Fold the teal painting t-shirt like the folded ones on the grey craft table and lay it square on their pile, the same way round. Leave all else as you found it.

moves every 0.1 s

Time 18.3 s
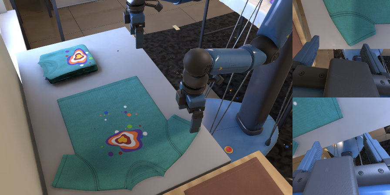C545 R488658491500600500476500597094e551624534 L532673399500600500476500597094e595636442

hold
B501501501
B505502503
L500500500 B511504506
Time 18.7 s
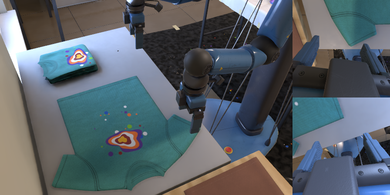C545 R488658490500600500476500597094e550624533 L532673398500600500476500597094e595636442

B516507510
B521509513
B525511515
B528512517
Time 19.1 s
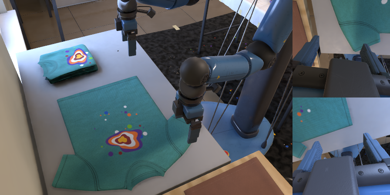C545 R480658476500600500472500596094e542624524 L528673387500600500472500596094e590636435

B530513518
B532513519
B533514520
B532515521
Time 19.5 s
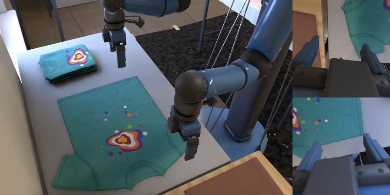C545 R470658458500600500466500594094e529624510 L523673372500600500466500594094e583636424

B532514520
B530513518
B528512517
B525511516
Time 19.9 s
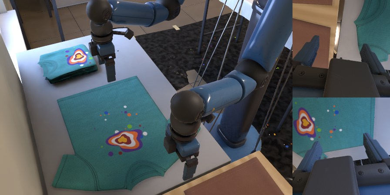C545 R463658442500600500461500592094e518624495 L520674359500600500461500592094e577636412

B521509513
B516507510
B512505507
B507503504
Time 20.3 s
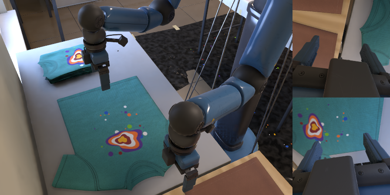C545 R458658431500600500458500591094e512624486 L519674350500600500458500591094e573636405

hold
hold
R498500504500496500496 L497499502500504500496
R494503506500492500492 L492500503500508500492
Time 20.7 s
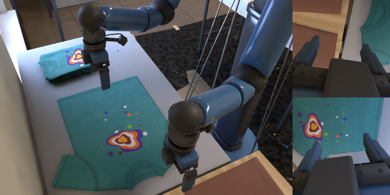C545 R458658432500600500454500589093e511624486 L518673350500600500462500592094e573636405

R490505508500488500500 L486501503500512500500
R488507510500484500497 L483501503500516500489
R487507511500483500500 L482500503500517500500
R487506512500484500496 L482501504500517500496
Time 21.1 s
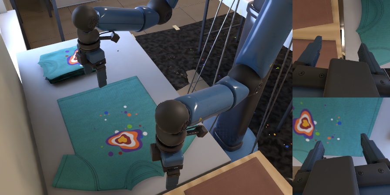C545 R452662436500600500435500576079e510624488 L510674352500600500485500599079e569635403

R488506512500483500500 L483500504500517500500
R488506512500483500497 L483500504500516501497
R488506512500484500500 L483501504500516501500
R488506511500484501496 L482501504500517500496
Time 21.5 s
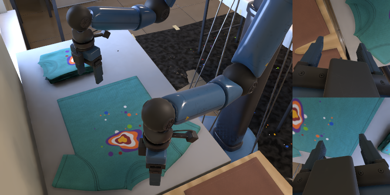C545 R447664442500600500418500557072e508624490 L503674354500600500510500599072e565633402

R488506511500483501500 L483501504500517500500
R487507512500483500497 L483500504500516500497
R487506512500484500500 L483500504500516500500
R488506511500484500496 L483501504500517500496
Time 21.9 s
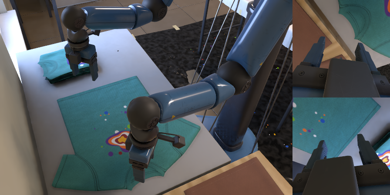C545 R441667447500600500406500533065e505624492 L495675355500600500536500593065e560630401

R488506511500483500500 L482500504500517501500
R488506511500483500497 L483500504500516501497
R488506512500484500500 L483500504500516500500
R488506511500484501496 L483501504500516500496
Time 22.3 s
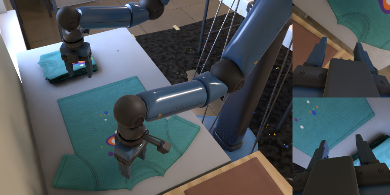C545 R436670452500600500400500508058e503623494 L487675357500600500558500581058e554628400

R487507511500483501500 L482501504500517500500
R487506512500483500497 L483501504500517500497
R488506512500484500500 L483500504500516501500
R488506511500484500496 L483500504500516501496
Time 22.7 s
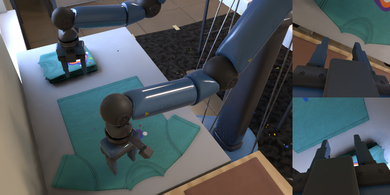C545 R430674457500600500402500482051e500622496 L479676359500600500577500564051e549624399

R488506511500483500500 L483500504500517500500
R488506511500484500497 L483501504500516500497
R490505509500487500500 L486501503500513500500
R493503507500490501500 L490500503500510500500
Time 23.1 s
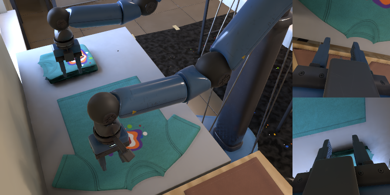C545 R425676461500600500408500461048e497620497 L472676360501600500589499545048e543620398

R496501504 L495499501
R500500501500499500500 L499499500499501501500
hold
L501500500500500500500
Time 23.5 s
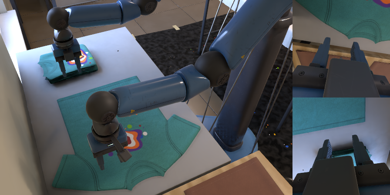C545 R425676462500600500409500458048e496620497 L472676361500600500591500542048e542620398

hold
hold
hold
R500502500 L500502500
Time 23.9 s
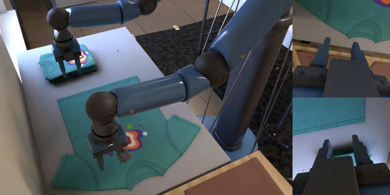C545 R425676462500600500409500458048e496620497 L472676361500600500591500542048e542620398

R500508500e500508500 L500508500e500508500
R500516500e500517500 L500516500e500517500
R500523500e501522500 L500523500e500521500
R500526500e500521500 L500526500e500521500
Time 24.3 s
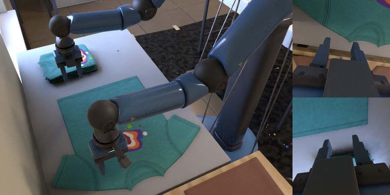C545 R425685462500600500409500458048e496626497 L472685361500600500591500542048e542626398

R500523500e500521500 L500523500e500520500
R500519500e500520500 L500519500e500520500
R500518500e500520500 L500517500e500520500
R500514500e500521500 L500514501e500520500
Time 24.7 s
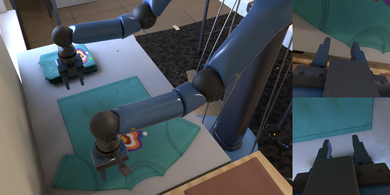C545 R425693462500600500409500458048e496635497 L472693361500600500591500542048e542635398

R500507500e500515500 L500507500e500514500
hold
hold
L501500501
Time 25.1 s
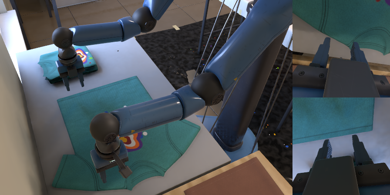C545 R424695462500600500409500458048e496639497 L471695360500600500591500542048e542639398

hold
hold
R500504500 L500505500
R501510499 L500510500
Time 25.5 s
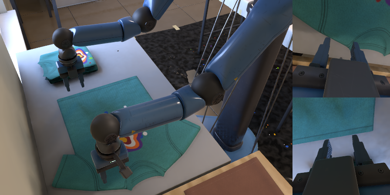C545 R425696462500600500409500458048e496639497 L472696361500600500591500542048e542639398

R501512498 L500512500
R501512497 L499512499
R500512497 L500512499
R500512497500499500500 L500512500
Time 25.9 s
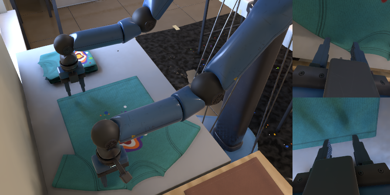C545 R425702461500600500409500458048e496638497 L471702360500600500591500542048e542638398

R501512498 L500513500
R501512498 L500512500
R500508499 L500507500
L500502500
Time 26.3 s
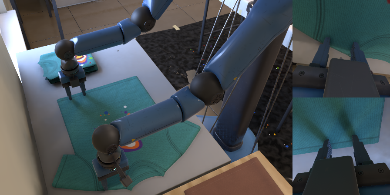C545 R425706460500600500409500458048e495638496 L471706360500600500591500542048e541638398

hold
L500500500
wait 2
R501501500 L500501500
L500503500
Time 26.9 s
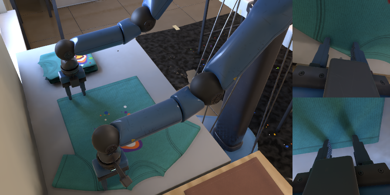C545 R425706460500600500409500458048e495638496 L471706360500600500591500542048e541638398

R500501500 L500504500
R500502500 L501504500
L501505500
hold
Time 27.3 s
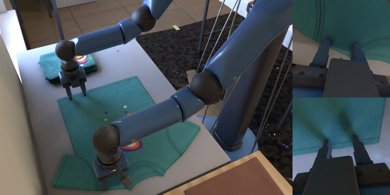C545 R425707460500600500409500458048e495637496 L471707360500600500591500542048e541637397

R500502499
hold
hold
R499502500 L500504500
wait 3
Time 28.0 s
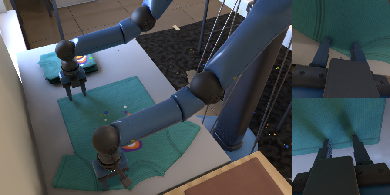C545 R425707460500600500409500458048e495637496 L471707360500600500591500542048e541637397

R500502500500500500495 L501504500500500500495
hold
hold
hold
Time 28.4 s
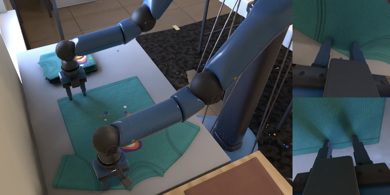C545 R425707460500600500409500458043e495638496 L471707360500600500591500542043e541637397

hold
R500503500 L500505500
R500503500500500500495 L500505500500500500495
hold
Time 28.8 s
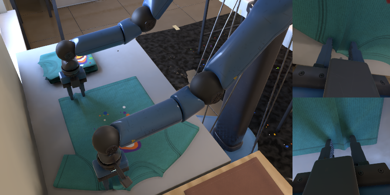C545 R425707460500600500409500458038e495638496 L471707360500600500591500542039e541637397

R499502499 L500504500
hold
R500503500
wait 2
R500502500
L500505500
R500503500
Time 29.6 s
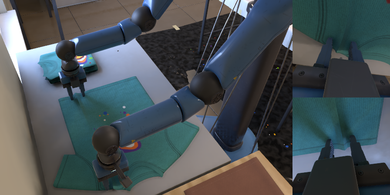C545 R425707460500600500409500458038e495638496 L471707360500600500591500542039e541637397

L501504500
hold
hold
R500503500
hold
hold
L500505500
hold
hold
L500504500
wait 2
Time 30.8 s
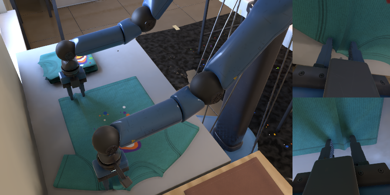C545 R425707460500600500409500458038e495638496 L471707360500600500591500542039e541637397

hold
hold
hold
L500505500
hold
hold
L500504500
hold
hold
hold
hold
hold
hold
L500505500
hold
L500504500
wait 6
L500505500
hold
L500504500
hold
hold
hold
R500502500500500500495 L500505500500500500495
R500503500
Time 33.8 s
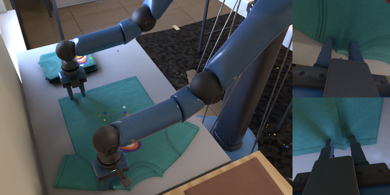C545 R425707460500600500409500458038e496638496 L471707360500600500591500542039e541637397

L501504500
hold
hold
hold
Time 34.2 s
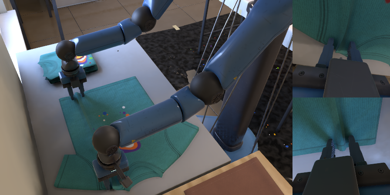C545 R425707460500600500409500458033e496638496 L471707360500600500591500542034e541637397

R500503500500500500496 L500505500500500500495
hold
R500503500500500499497 L500504500
hold
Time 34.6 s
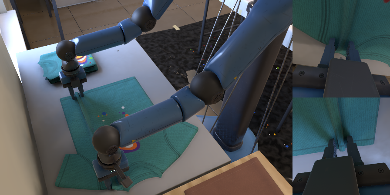C545 R425707460499600500409500458027e495637496 L471707360500600500591500542029e541637397

R499504500500500500500
L500505500
R500503500500500500497 L500505500500500500495
hold
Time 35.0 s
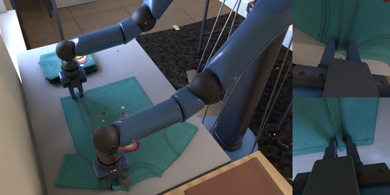C545 R425707460500600500409500458024e495638496 L471707360500600500591500542029e541637397

hold
hold
hold
hold
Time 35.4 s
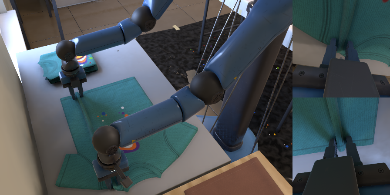C545 R425707460500600500409500458024e495638496 L471707360500600500591500542024e541637397

R500504500500500500496 L500505500500500499495
hold
L500504500500500500500
hold
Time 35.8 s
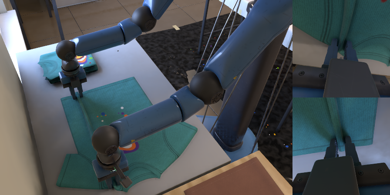C545 R425707460499600500409499458020e496638496 L471707360500600500591500542019e541637397

R500503500500500499497 L501505500
hold
hold
hold
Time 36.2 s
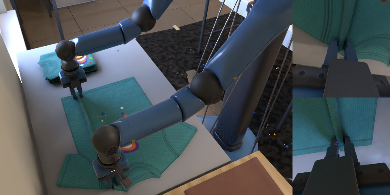C545 R425707460500600500409500458017e495637496 L471707360500600500591500542019e541637397

R500504500500500500497 L500504500500500500495
hold
R500503500
L500505500
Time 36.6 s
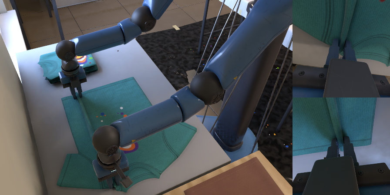C545 R425707460500600500409500458015e495638496 L471707360499600500591501542014e541637397

hold
hold
R500503500500500500495 L501504500500500499496
hold
R500504500 L500505500500500500497
